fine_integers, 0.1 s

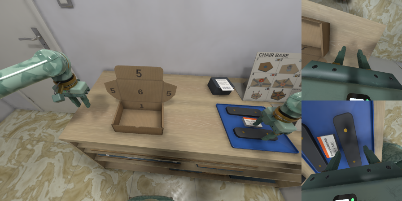R 425 -542 54, -1 -1 -100, -100 9 1, 69. L 497 312 168, 1 0 -100, 7 100 0, 36. Base. Head 0 48. Camera 164 0 565, 67 0 -74, 0 -100 0
42466,-54201,5434,21135,-23136,-5,6912,49689,31206,16818,1111,31298,10,3577,0,0,0,7,8361

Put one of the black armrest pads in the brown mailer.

42504,-54206,4584,21134,-23137,-7,6912,49686,31205,16818,1113,31298,9,3577,-1,8,4,3,8362
